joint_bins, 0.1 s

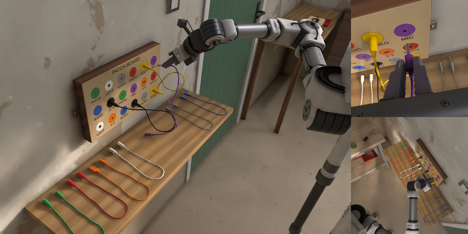R joints 81 101 -77 124 -112 72 -117, 761 -148 1127, 69 -16 -71, -23 -97 0, 13. Torso joints 687. Base. Camera 417 737 1608, 26 -75 -61, -93 -36 5

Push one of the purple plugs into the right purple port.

128 128 128 128 128 128 128 0 128 128 128 128
